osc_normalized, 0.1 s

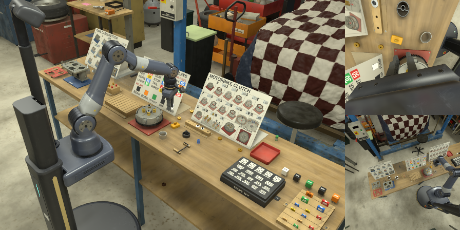R 538 -129 146, 0 1 -100, -94 -35 -1, 22. Base. Camera -565 -1216 1099, 60 58 -55, 70 -72 0

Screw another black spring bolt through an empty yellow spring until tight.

[0.091, -0.124, -0.020, 0.002, 0.003, 0.235, 0.59, 0.000, 0.000, 0.000]
